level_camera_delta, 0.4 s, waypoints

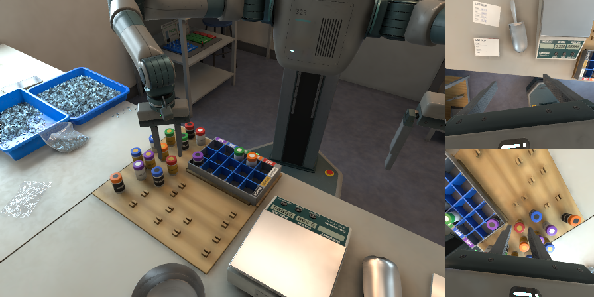R -155 599 652, 0 100 0, -99 0 -17, 45. L 420 452 435, 0 100 0, -93 0 36, 128. Base. Camera 689, 0 67 75, 100 0 0

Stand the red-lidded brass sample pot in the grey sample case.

R500529499500500500500 L500500500 B500500500
